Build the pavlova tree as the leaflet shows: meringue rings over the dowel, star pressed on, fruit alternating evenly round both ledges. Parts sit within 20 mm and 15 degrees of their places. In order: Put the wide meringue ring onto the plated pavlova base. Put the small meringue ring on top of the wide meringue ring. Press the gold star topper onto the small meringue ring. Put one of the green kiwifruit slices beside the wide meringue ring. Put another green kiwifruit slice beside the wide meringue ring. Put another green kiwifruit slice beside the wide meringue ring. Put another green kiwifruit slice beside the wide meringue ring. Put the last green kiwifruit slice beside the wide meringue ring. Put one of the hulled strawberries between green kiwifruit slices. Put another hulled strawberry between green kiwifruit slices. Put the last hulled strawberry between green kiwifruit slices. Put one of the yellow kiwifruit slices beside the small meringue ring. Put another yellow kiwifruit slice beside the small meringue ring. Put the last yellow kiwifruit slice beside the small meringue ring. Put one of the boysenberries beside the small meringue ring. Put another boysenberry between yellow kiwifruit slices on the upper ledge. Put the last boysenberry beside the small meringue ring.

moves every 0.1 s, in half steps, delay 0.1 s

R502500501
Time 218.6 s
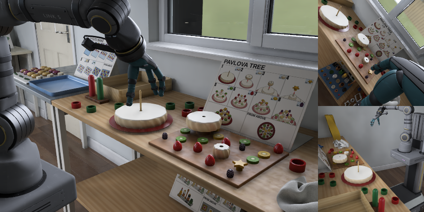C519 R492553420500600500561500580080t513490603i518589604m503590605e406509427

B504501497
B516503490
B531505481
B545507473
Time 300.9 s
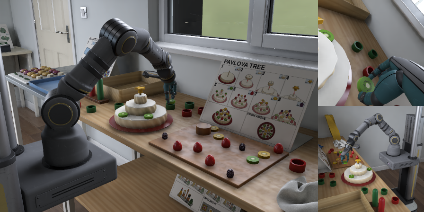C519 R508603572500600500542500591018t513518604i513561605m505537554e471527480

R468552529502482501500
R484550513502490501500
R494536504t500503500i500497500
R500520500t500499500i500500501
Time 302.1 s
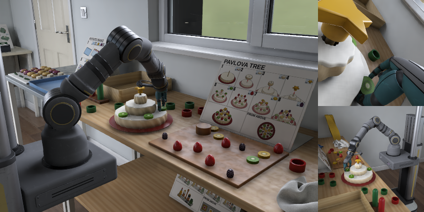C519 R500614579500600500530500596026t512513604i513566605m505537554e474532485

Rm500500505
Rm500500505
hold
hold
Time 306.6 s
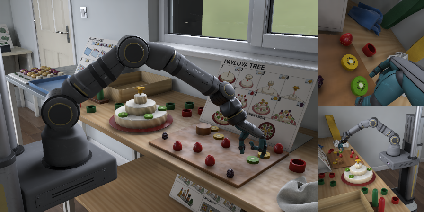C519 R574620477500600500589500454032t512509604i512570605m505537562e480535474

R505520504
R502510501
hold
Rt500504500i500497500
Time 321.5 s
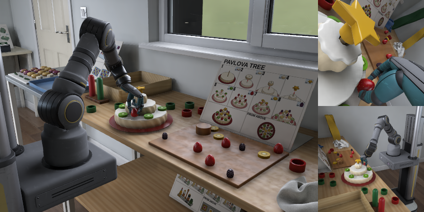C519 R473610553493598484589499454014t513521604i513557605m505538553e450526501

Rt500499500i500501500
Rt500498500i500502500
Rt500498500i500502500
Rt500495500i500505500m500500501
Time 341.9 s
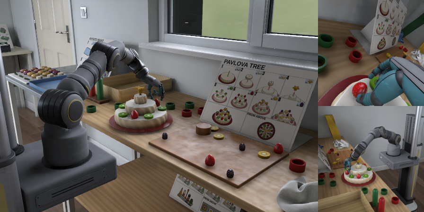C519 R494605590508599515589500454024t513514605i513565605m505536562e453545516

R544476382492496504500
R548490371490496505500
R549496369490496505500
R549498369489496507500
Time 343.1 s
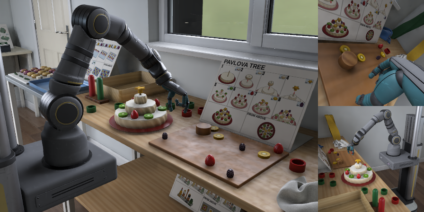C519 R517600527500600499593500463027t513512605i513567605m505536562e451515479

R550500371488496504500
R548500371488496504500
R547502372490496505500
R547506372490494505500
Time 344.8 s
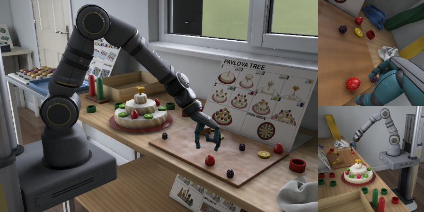C519 R537610473495598483595500470027t513512605i513567605m505536562e455514468

R518542502
R515546501
R507544498
R503536499
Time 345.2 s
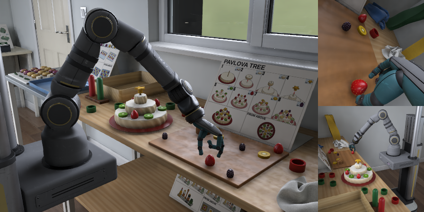C519 R539617473495598483595500470027t513512605i513567605m505536562e460517469

R500522500
R500510500
hold
Rt500504500i500497500
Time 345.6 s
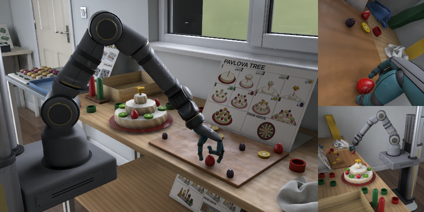C519 R539621473495598483595500470027t513512605i513567605m505536562e463519470

Rt500509500i500492500
Rt500513500i500488500
Rt500504499i500498500
Rt500508498i500493499m500500499
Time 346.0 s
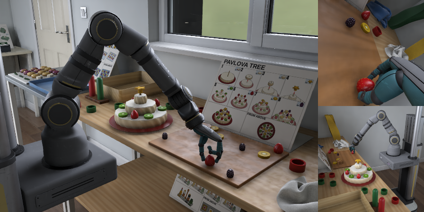C519 R539621473495598483595500470015t513520605i513559606m505536562e463519470

Rt501508498i501492498m500500497
hold
Rt501508498i501492498m500500497
Rm500500497
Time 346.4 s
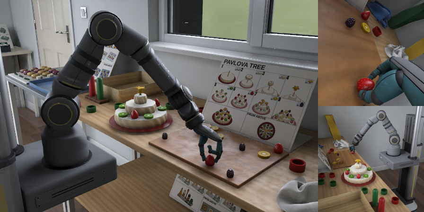C519 R539621473495598483595500470013t513521604i513558605m506536559e463519470

hold
Rm500500497
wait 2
R499478504500496500500t500507499m500500498
R491456512500492500500
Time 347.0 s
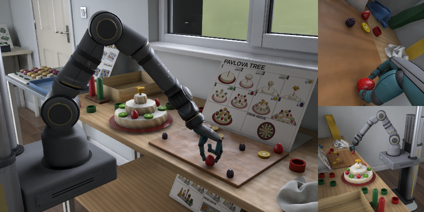C519 R539621473495598483595500470012t513522604i513558605m506536555e463519470

R470440534500484500500
R448438560500476500500
R429446582500466500500m500501499
R418458594500462500500
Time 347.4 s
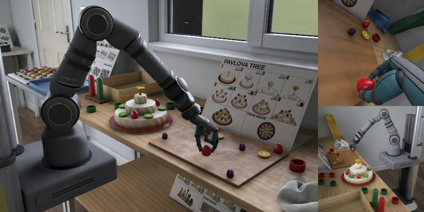C519 R535613478497599483598500478013t513522604i513558605m506536554e455514469

R414468598499458502500
R416476599499456502500
R418480595499454502500
R421482592501454503500
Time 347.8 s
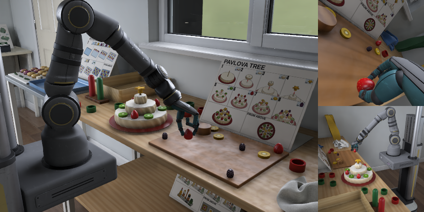C519 R521606494501598482600499502013t512522604i513558605m506537553e442510468

R422482589501454503500
R425482587502454501500
R426484586500454500500
R428484584500454500500
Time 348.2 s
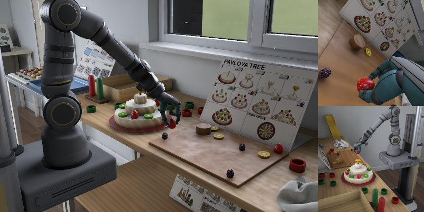C519 R508603510505598483596500529013t512522604i513558605m506537553e433509467

R429484582499454502500
R432484581501454503500
R430484581501454503500
R430482581502456501500
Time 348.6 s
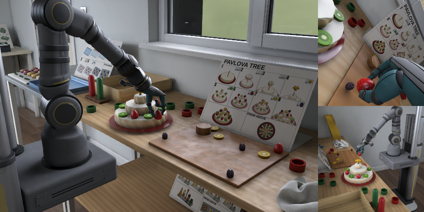C519 R495600524510598485584500554013t512522604i513558605m506537553e429509466

R429482582500456500500
R428484584500454500500
R428484586499454502500
R427482588501454503500
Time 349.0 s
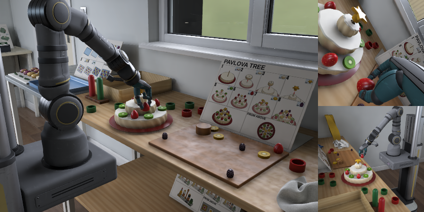C519 R483597538514598488567500574013t512522604i513558605m506537553e428509465

R422482589501454503500
R419486592502454501500
R418496595500456500500
R417510597500456500500
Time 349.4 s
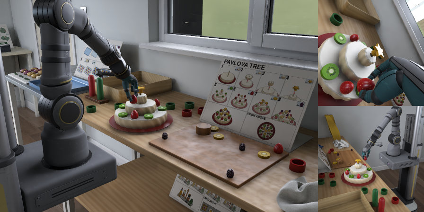C519 R470594554516598492545500589013t512522604i513558605m506537553e430509469

R426534586500460500500
R439554571502466501500
R459570547502474501500
R477572528501480503500
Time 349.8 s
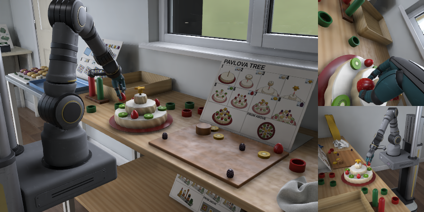C519 R457599569518598495522501598013t512522604i513558605m506537553e437511478

R490564511501486503500
R497550501t501506499i501494499
R501530498t500502500i500498500
Rt500499500i500501500
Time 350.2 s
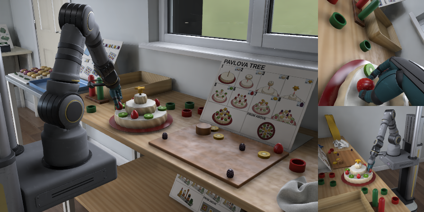C519 R454610573517598497513501599013t512522604i513558605m506537553e440514486

Rt500499500i500501500
Rt500498500i500502500
Rt500498500i500502500
Rt500494500i500505500m500500501
Ri500505500m500499505
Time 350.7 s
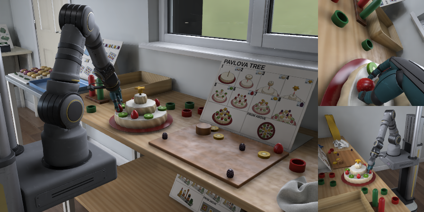C519 R454612572517599498512500599017t512519605i513561605m506537553e439515487

Ri500503500m500500505
Rm500500505
Rm500500505
hold
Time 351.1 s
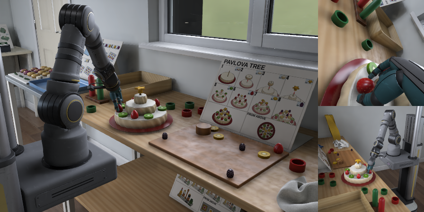C519 R454612573517599498512500599024t512514605i513564605m506537558e439515487

Rm500500503
hold
hold
R500472500
R500442500500502500500t501498500i500503500
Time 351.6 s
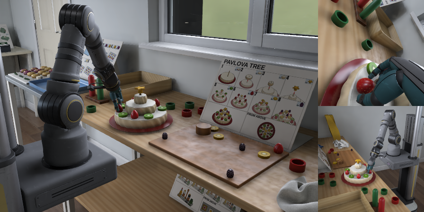C519 R454612573517599498512500599024t512514605i513564605m506537562e439515487

R502404501501512503500
R504382500502520505500t500498500
R514372492501526509500
R526374482502530511500
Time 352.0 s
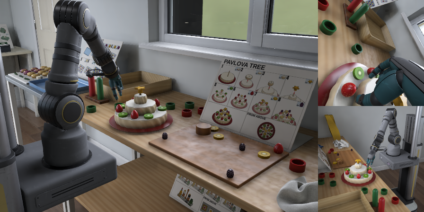C519 R454595573515599498520499598027t513512605i513567605m506537562e438512480

R556400465501534513500
R583430450503538514500
R608466438506540513500
R617492430506542513500
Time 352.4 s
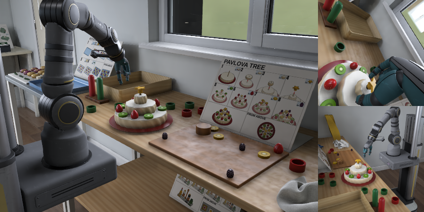C519 R463579567507600497540500592027t513512605i513567605m506537562e432509472

R618508429507544511500
R616518430507544511500
R612520433508544512500
R610522434508544512500
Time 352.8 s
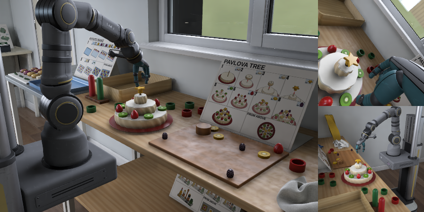C519 R483581555500600500561500579027t513512605i513567605m506537562e431509468

R607520435511544510500
R605520436512544509500
R603520436512544509500
R602520438512544507500
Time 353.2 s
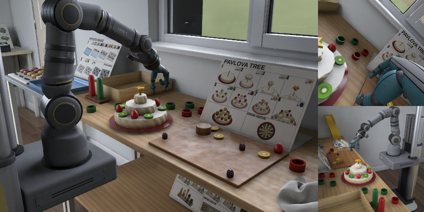C519 R501584544494600508580500560027t513512605i513567605m506537562e435509469

R600522437512544507500
R600520437513544505500
R600520437513544505500
R599520439513544505500
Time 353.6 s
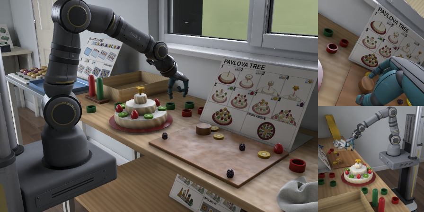C519 R518588534493598517593500538027t513512605i513567605m506537562e441510470

R600520437514544503500
R600520437513544500500
R601520435513544500500e552518504
R603520436515544499500
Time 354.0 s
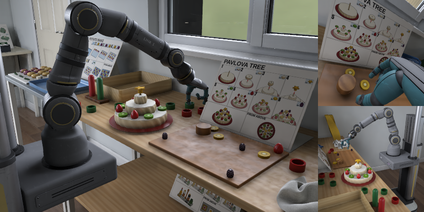C519 R535591523497596526599500512027t513512605i513567605m506537562e448512471

R605522434515544499500
R605522435515544499500
R608522433514544497500
R610524432512544496500
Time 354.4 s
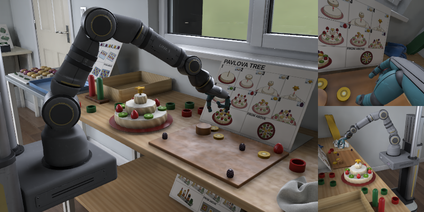C519 R553595513504594535599501486027t513512605i513567605m506537562e458516472

R611524430513544494500
R614526429513542494500
R614530429511540493500
R610536432511538493500
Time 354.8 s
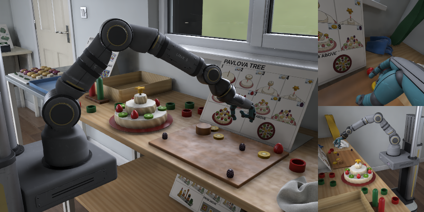C519 R573599501516591539592501462027t513512605i513567605m506537562e469524475

R601546439509534493500
R586554447509530493500
R561558463507522494500
R538554478504516495500
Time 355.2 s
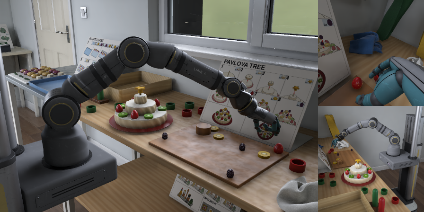C519 R590607490526588540583501444027t513512605i513567605m506537562e481537476

R519538490501510496500
hold
hold
hold
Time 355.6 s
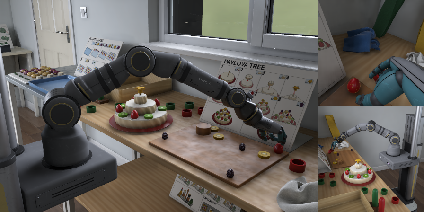C519 R594613488530587540580500440027t513512605i513567605m506537562e485544478

hold
hold
R515504510
R529510519
R537524527
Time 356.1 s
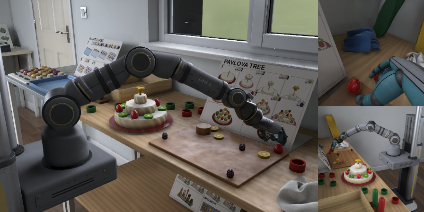C519 R595614489530587540580500440027t513512605i513567605m506537562e485545478

R532534523
R522538517
R512536509
R505524504
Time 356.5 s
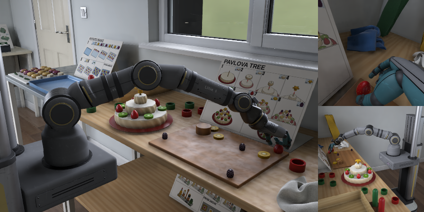C519 R600619492530587539580500440027t513512605i513567605m506537562e489555479

hold
hold
Rt500503500i500497500
Rt500509500i500492500
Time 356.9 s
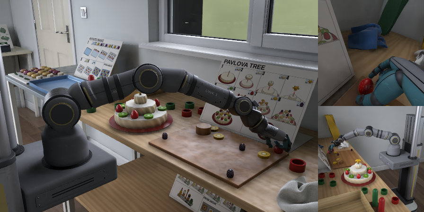C519 R600621493530587540580500440027t513512605i513567605m506537562e490557479

Rt500512500i500488500
Rt500502500i500498500
Rt501506499i501494499m500500499
Rt501508498i501493498m500500497
Rt501509498i501491498
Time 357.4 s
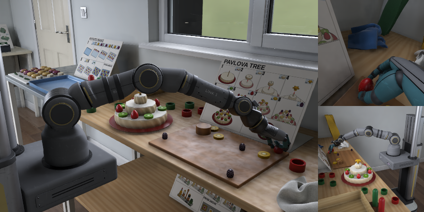C519 R600621493530587540580500440015t513520605i513559605m506537562e490557479

Rt500508498m500500497
Rm500500497
hold
Rm500500497
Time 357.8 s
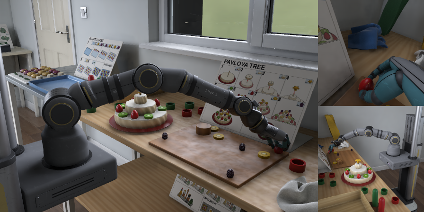C519 R600621493530587540580500440013t513522604i513558605m506537558e490557479

hold
hold
Rm500500498
hold
hold
R497500501m500501498
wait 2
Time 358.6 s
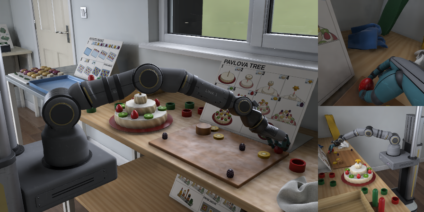C519 R600622493530587540580500440013t513522604i513558605m506537554e490557479

hold
R494478504500498500500
R482458513500492500500
R454446532500482500500
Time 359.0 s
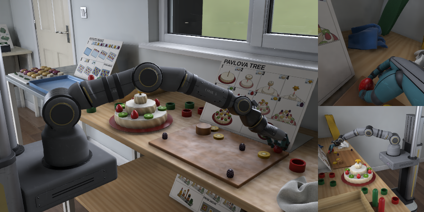C519 R600620493530587540580500440013t513522604i513558605m506538552e490556480

R423454553500472500500
R400464569500464500500
R389474576500458500500
R389482576499454502500
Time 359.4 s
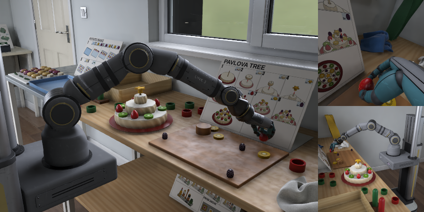C519 R587613502524587544589499454013t513522604i513558605m506538552e483541479

R393486576499452502500
R398488573501450503500
R402488570501450503500
R405488567501450503500
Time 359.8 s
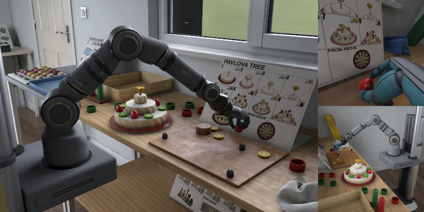C519 R568610515510587549598500480013t513522604i513558605m506538552e476530473

R407488566500450500500
R410488565500450500500
R410488565502452501500
R410488565502452501500
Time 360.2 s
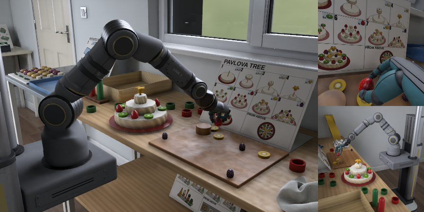C519 R552609526496587549600500508013t513522604i513558605m506538552e473526463

R410490565502452501500
R409490567501450503500
R409490568501450503500e518522464
R406488570501452503500e519522473
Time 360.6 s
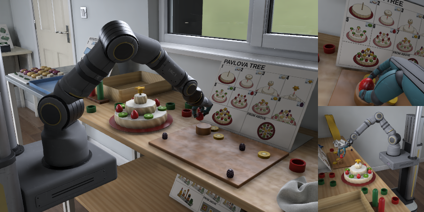C519 R535607537482587546593500536013t513522604i513558605m506538552e474527456

R403488571502452501500
R398488575502452501500
R394490578500452500500
R392494577500456500500
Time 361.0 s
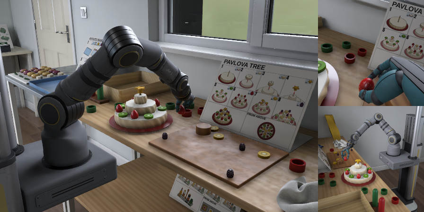C519 R518605550470587540579500561013t513522604i513558605m506538552e476530453

R398502573500462500500
R414514560501470503500
R434526546501476503500
R460534528
